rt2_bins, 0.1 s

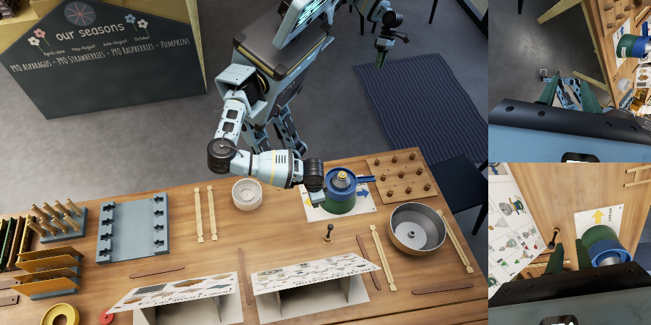R 472 -379 213, 8 5 -100, -78 63 -3, 24. L 301 406 216, 17 -54 -83, -3 -84 54, 42. Base. Camera 773 -984 1469, -41 38 -83, 76 64 -8

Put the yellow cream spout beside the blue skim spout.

0 121 111 128 131 127 108 200 128 128 128 128 128 128 157 128 128 128
